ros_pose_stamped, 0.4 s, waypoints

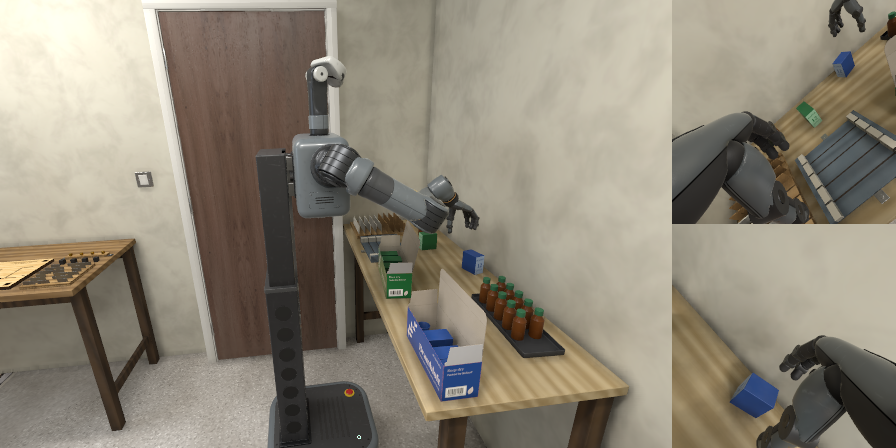R 617 93 1056, 7 0 -100, 97 22 7, 77, tips 17 0 124, 28 93 125, 6 94 125, -17 94 121. L 299 477 1144, 0 0 -100, -100 10 0, 66, tips 17 -5 124, 27 -88 125, 6 -88 125, -16 -89 121. Base. Camera -47 -1162 1535, 11 94 -32, 99 -13 -3
right_pose: {position: {x: 0.6167, y: 0.0930, z: 1.0563}, orientation: {x: 0.623, y: 0.781, z: 0.021, w: 0.029}}
right_gripper: {position: 0.0770}
right_thumb: {thumb_x: 0.0167, thumb_y: 0.0001, thumb_z: 0.1237}
right_index: {index_x: 0.0278, index_y: 0.0935, index_z: 0.1252}
right_middle: {middle_x: 0.0056, middle_y: 0.0938, middle_z: 0.1249}
right_ring: {ring_x: -0.0168, ring_y: 0.0938, ring_z: 0.1210}
left_pose: {position: {x: 0.2991, y: 0.4774, z: 1.1440}, orientation: {x: 0.672, y: -0.741, z: -0.001, w: 0.001}}
left_gripper: {position: 0.0661}
left_thumb: {thumb_x: 0.0166, thumb_y: -0.0054, thumb_z: 0.1239}
left_index: {index_x: 0.0273, index_y: -0.0882, index_z: 0.1250}
left_middle: {middle_x: 0.0056, middle_y: -0.0879, middle_z: 0.1246}
left_ring: {ring_x: -0.0163, ring_y: -0.0885, ring_z: 0.1213}
base: {forward: 0.0000, left: 0.0000, turn_left: 0.000}

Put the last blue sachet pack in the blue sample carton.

right_pose: {position: {x: 0.6869, y: 0.1104, z: 0.9615}, orientation: {x: 0.587, y: 0.799, z: 0.054, w: 0.115}}
right_gripper: {position: 0.0767}
right_thumb: {thumb_x: 0.0168, thumb_y: 0.0001, thumb_z: 0.1237}
right_index: {index_x: 0.0283, index_y: 0.0936, index_z: 0.1252}
right_middle: {middle_x: 0.0056, middle_y: 0.0939, middle_z: 0.1249}
right_ring: {ring_x: -0.0173, ring_y: 0.0939, ring_z: 0.1210}
left_pose: {position: {x: 0.2988, y: 0.4773, z: 1.1440}, orientation: {x: 0.672, y: -0.741, z: -0.001, w: 0.002}}
left_thumb: {thumb_x: 0.0166, thumb_y: -0.0057, thumb_z: 0.1239}
left_index: {index_x: 0.0273, index_y: -0.0884, index_z: 0.1250}
left_middle: {middle_x: 0.0056, middle_y: -0.0881, middle_z: 0.1246}
left_ring: {ring_x: -0.0162, ring_y: -0.0887, ring_z: 0.1213}
base: {forward: 0.0002, left: 0.0000, turn_left: 0.000}
